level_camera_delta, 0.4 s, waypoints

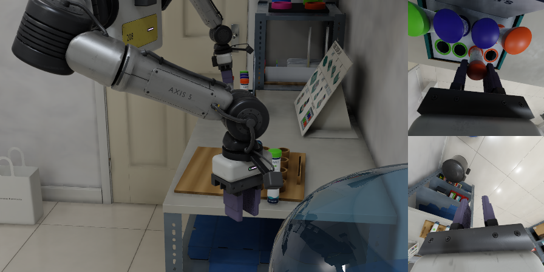R 65 456 895, 1 100 0, -81 0 -58, 26. L 89 526 2122, 17 99 0, -5 1 -100, 34. Base. Camera 1528, 0 34 94, 100 0 0

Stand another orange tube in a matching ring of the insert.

R500500500 L500501500501501500515 B500500500
